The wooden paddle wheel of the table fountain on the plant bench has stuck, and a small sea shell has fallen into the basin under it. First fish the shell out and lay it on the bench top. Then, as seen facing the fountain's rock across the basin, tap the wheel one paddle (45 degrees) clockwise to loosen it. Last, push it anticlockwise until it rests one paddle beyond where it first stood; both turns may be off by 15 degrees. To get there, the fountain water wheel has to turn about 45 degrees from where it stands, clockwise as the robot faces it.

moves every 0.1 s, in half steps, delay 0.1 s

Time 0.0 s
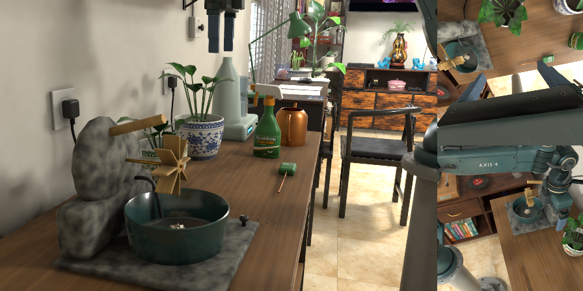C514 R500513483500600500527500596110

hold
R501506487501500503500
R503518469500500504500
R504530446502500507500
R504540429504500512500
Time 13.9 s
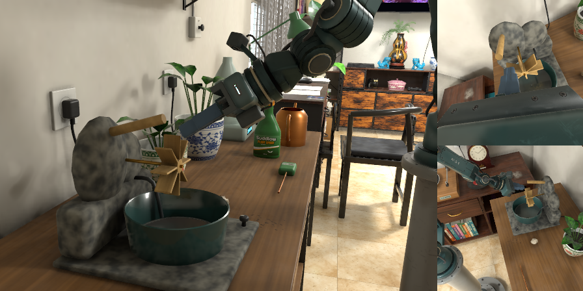C514 R486541411418556512529522593000

R546434488500500500540
R536444490501500498540
R524460494500500500540
R510482495500500500540
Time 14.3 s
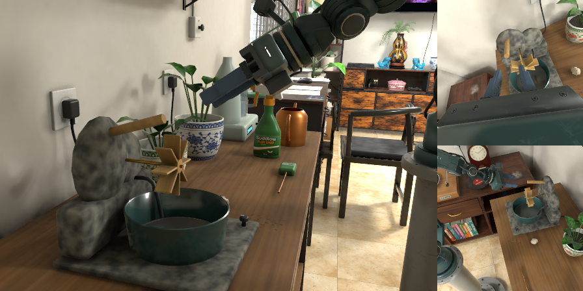C514 R495528409418556512529521593047

R503494499500500500540
R500500500500500500535
hold
hold
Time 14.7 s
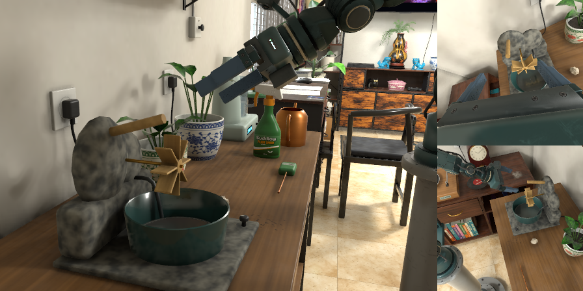C514 R496527409418556512529522593110

hold
hold
hold
hold
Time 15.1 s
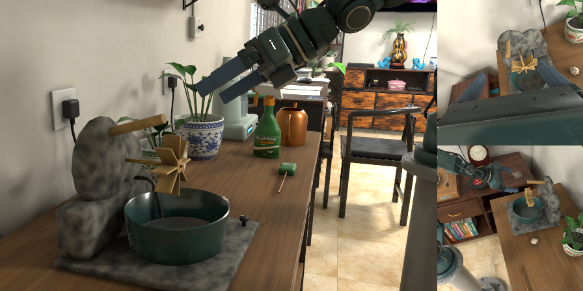C514 R496527409418556512528522593110

hold
hold
hold
hold
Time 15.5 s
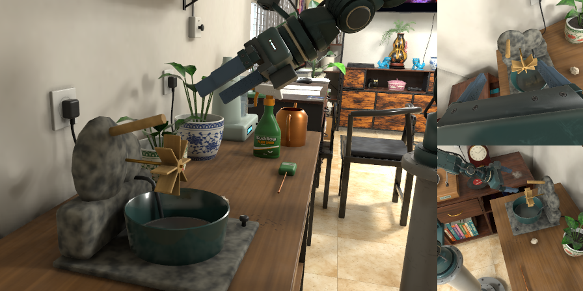C514 R496527409418556512528522593110

hold
hold
hold
hold
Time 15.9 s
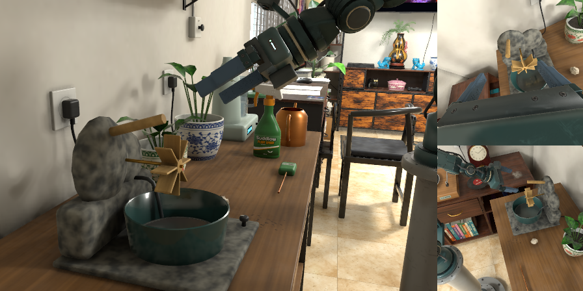C514 R496527409418556512528522593110

hold
hold
hold
hold
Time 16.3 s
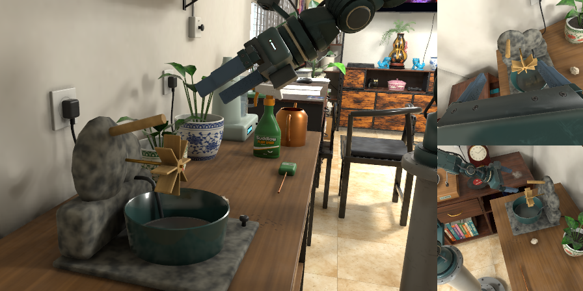C514 R496527409418556512528522593110

done
